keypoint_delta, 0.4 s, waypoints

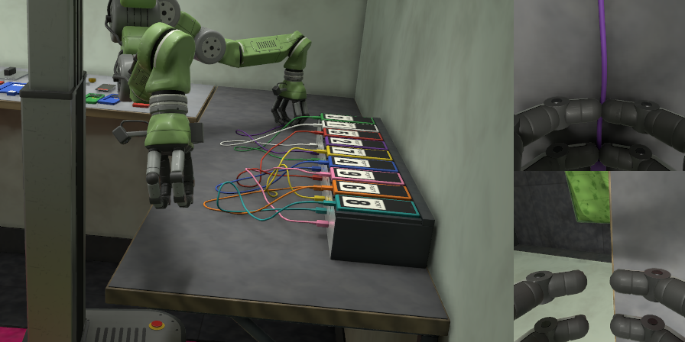R -101 395 975, 12 91 -39, 9 38 92, 15, tips 18 -16 131, 18 15 130, -18 15 130, -18 -16 130. L 142 520 2050, 0 100 0, -74 0 68, 0, tips 18 8 131, 18 -6 131, -18 -8 131, -18 8 131. Base. Camera 523, 3 31 95, 100 -8 0

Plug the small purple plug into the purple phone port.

R500500500t500500500i500500500m500500500r500499500 L485393474499500506500501495t500496498i500507496m500506497r500494497 B500500500
